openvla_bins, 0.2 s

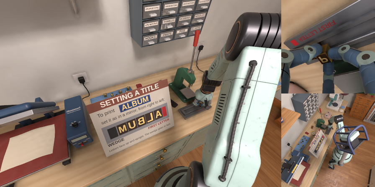R 379 63 821, 14 54 83, -80 -43 42, 14, tips 0 -19 147, 8 4 142, -15 9 146. Base. Head -25 47. Camera 1570, 0 -68 -74

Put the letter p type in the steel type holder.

127 129 129 125 122 117 0 128 128 128 128 128 128 128 128 128 128 128 128 128 128
